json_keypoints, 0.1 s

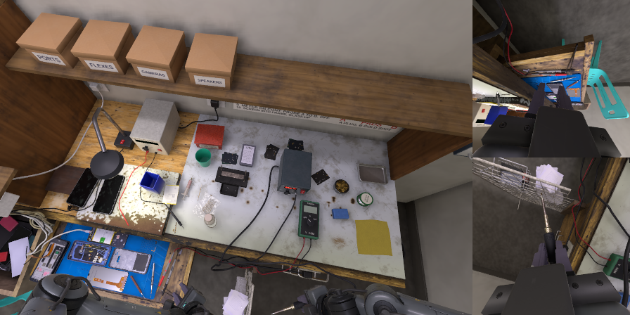R 72 -205 926, -5 21 -98, 98 20 0, 20. L 134 200 829, 39 47 -79, -75 67 3, 26. Base. Head -6 66. Camera 219 -6 1749, 41 -4 -91, -10 -99 0
{"right": {"points": [77.3, -229.7, 1042.9, 52.3, -208.8, 925.7, 91.4, -200.7, 925.7]}, "left": {"points": [87.6, 143.6, 924.4, 117.2, 215.0, 829.7, 151.4, 184.5, 828.5]}, "base": [0.0, 0.0, 0.000], "head": [-0.101, 1.151]}

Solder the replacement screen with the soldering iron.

{"right": {"points": [77.2, -229.7, 1043.1, 62.2, -206.7, 925.9, 81.8, -202.6, 925.9]}, "left": {"points": [54.6, 140.5, 896.3, 78.0, 215.8, 803.0, 115.9, 190.0, 802.9]}, "head": [-0.098, 1.149]}
